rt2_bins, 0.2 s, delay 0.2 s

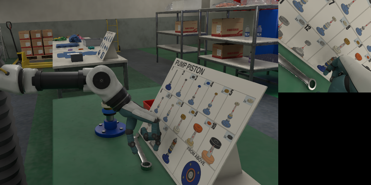R 500 -569 862, -5 -23 -97, 98 -20 -1, 27, tips 15 18 124, 15 76 125, 6 43 75, -10 40 66, -22 39 60. Base. Camera 241 -1144 1209, 38 88 -29, 91 -40 -4

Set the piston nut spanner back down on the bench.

0 128 128 128 127 127 128 184 128 128 128 128 128 128 128 128 128 128 128 128 128 128 128 128 128 128
